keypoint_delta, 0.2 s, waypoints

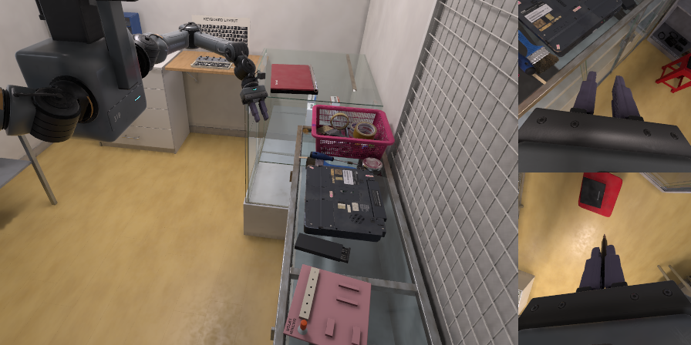R -688 644 219, 0 100 0, -84 0 -54, 9. L 21 593 1139, 33 67 -67, -90 0 -44, 26. Base. Camera 1758, 1 60 80, 100 -2 0

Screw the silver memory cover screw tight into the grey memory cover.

R501500501492500495506500504 L501500499499499500499500500 B506503537
